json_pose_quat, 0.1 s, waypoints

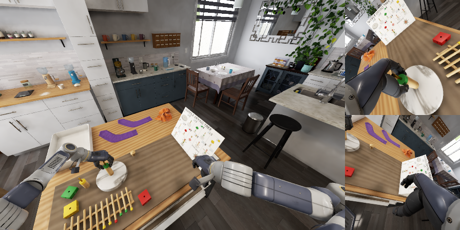R 364 -121 1192, 0 0 -100, 97 26 0, 70, tips 15 5 125, 24 90 126, 6 89 125, -10 40 66, -22 39 60. L 499 415 1013, -2 -2 -100, -51 86 -1, 23, tips 15 -27 124, 24 -65 125, 7 -64 125, -10 -43 56, -22 -42 51. Base. Head 0 37. Camera 120 1 1707, 80 0 -61, 0 -100 0
{"right": {"position": [0.364, -0.121, 1.192], "rotation": [0.000, 0.608, 0.794, -0.001], "gripper": 0.070, "thumb": [0.015, 0.005, 0.125], "index": [0.024, 0.090, 0.126], "middle": [0.006, 0.089, 0.125], "ring": [-0.010, 0.040, 0.066], "little": [-0.022, 0.039, 0.060]}, "left": {"position": [0.499, 0.415, 1.013], "rotation": [0.013, 0.263, -0.965, 0.006], "gripper": 0.023, "thumb": [0.015, -0.027, 0.124], "index": [0.024, -0.065, 0.125], "middle": [0.007, -0.064, 0.125], "ring": [-0.010, -0.043, 0.056], "little": [-0.022, -0.042, 0.051]}, "base": [0.000, 0.000, 0.000], "head": [0.001, 0.650]}

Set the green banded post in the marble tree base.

{"right": {"position": [0.364, -0.121, 1.191], "rotation": [0.002, 0.613, 0.790, 0.001], "index": [0.024, 0.090, 0.125], "middle": [0.006, 0.088, 0.125], "little": [-0.021, 0.039, 0.060]}, "left": {"position": [0.500, 0.413, 1.013], "rotation": [0.013, 0.063, -0.998, 0.006], "gripper": 0.007, "thumb": [0.016, -0.041, 0.121], "index": [0.022, -0.055, 0.123], "middle": [0.007, -0.060, 0.124], "ring": [-0.010, -0.042, 0.056]}, "head": [0.014, 0.654]}
